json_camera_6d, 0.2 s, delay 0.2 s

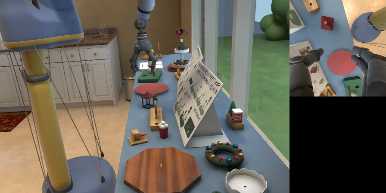R -4 -165 1507, 7 94 35, -90 -9 43, 85, tips 0 -55 177, 15 53 178, -15 53 178. Base. Camera 570, -8 -93 -35
{"arm": {"position": [-0.004, -0.165, 1.507], "rotation": [-0.431, 0.339, -0.836, -0.900, -0.093, 0.426], "gripper": 0.085, "thumb": [0.000, -0.055, 0.177], "index": [0.015, 0.053, 0.178], "middle": [-0.015, 0.053, 0.178]}, "base": [0.000, 0.000, 0.000]}

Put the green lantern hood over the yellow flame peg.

{"arm": {"position": [0.002, -0.097, 1.438], "rotation": [-0.522, 0.329, -0.787, -0.850, -0.127, 0.511], "gripper": 0.086, "thumb": [0.000, -0.055, 0.177], "index": [0.015, 0.053, 0.178], "middle": [-0.015, 0.053, 0.178]}, "base": [0.000, 0.000, 0.000]}
